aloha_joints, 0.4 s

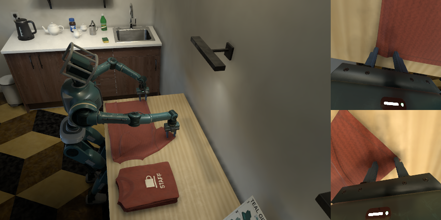R joints 83 11 -104 29 -80 77 -72, 641 -200 14, 1 0 -100, 100 0 1, 46. L joints 91 49 -111 84 -87 69 -56, 511 303 15, 1 -1 -100, -100 1 -1, 42. Torso joints 354. Base. Camera 213 -1446 1318, 22 75 -62, 97 -24 5
[1.590, 0.850, -1.945, 1.472, -1.514, 1.205, -0.972, 0.38, 1.449, 0.192, -1.809, 0.503, -1.400, 1.336, -1.262, 0.42, 0.354, 0.000, 0.000, 0.000]

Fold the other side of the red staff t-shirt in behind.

[1.583, 0.848, -1.947, 1.469, -1.517, 1.198, -0.973, 0.35, 1.441, 0.191, -1.807, 0.498, -1.398, 1.333, -1.265, 0.37, 0.353, 0.000, 0.000, 0.000]
